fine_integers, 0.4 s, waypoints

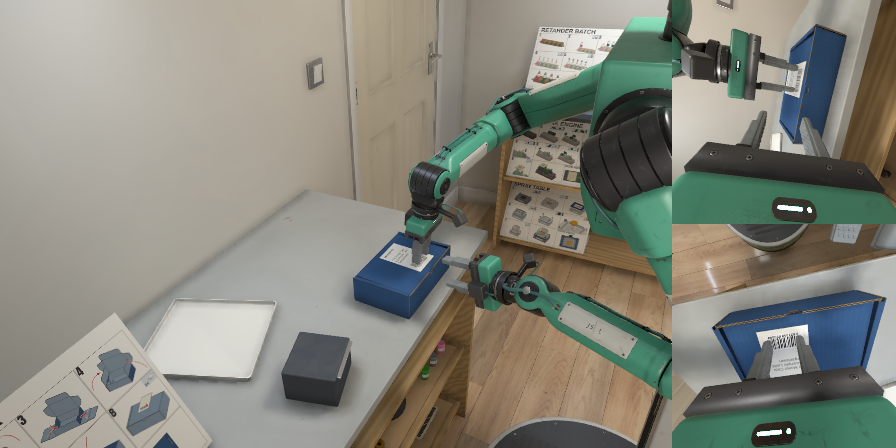R 491 -24 910, 10 0 -100, 2 100 0, 35. L 385 51 940, 94 -26 -20, -21 2 -98, 50. Base. Camera 59 956 1649, 49 -71 -52, -85 -53 -7
49091,-2355,90976,280,30448,30,3522,38464,5072,93953,-12333,15583,-12998,4987,0,0,0

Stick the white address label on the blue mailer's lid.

48368,-2400,89462,506,30481,-23,3522,38538,5067,93847,-12269,15615,-13002,4988,-7,0,-2
